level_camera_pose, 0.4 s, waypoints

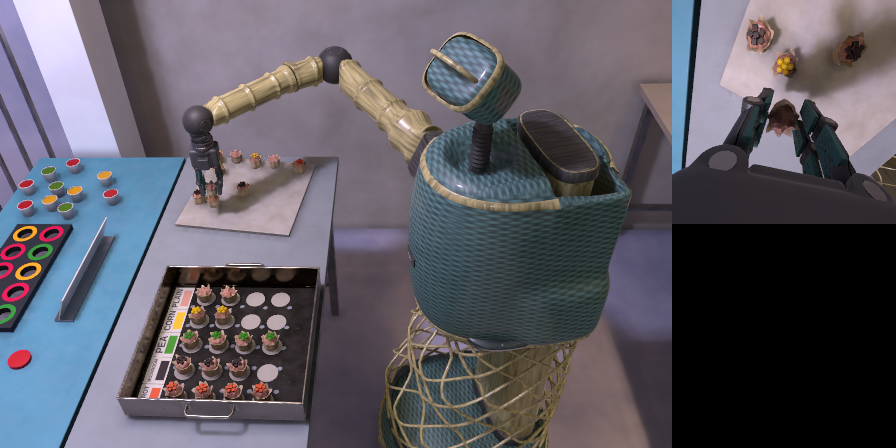R -439 1133 1515, -2 100 0, 100 2 6, 37. Base. Camera 1261, -3 65 76, 100 5 0
R390783629498600500600502506037 B500500500

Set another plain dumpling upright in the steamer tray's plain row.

R402783601499600499587501550037
